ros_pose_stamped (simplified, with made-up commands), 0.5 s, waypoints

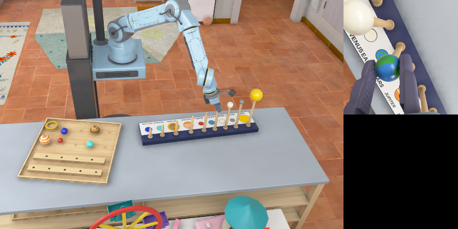R 488 -498 170, 42 -9 -90, -21 -98 0, 29. Camera 27 -1695 1199, 15 75 -65, 99 -15 5
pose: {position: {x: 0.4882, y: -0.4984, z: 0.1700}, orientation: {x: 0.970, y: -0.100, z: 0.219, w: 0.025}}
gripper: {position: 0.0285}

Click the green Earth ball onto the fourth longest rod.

pose: {position: {x: 0.4885, y: -0.4984, z: 0.1691}, orientation: {x: 0.971, y: -0.099, z: 0.216, w: 0.028}}
gripper: {position: 0.0435}
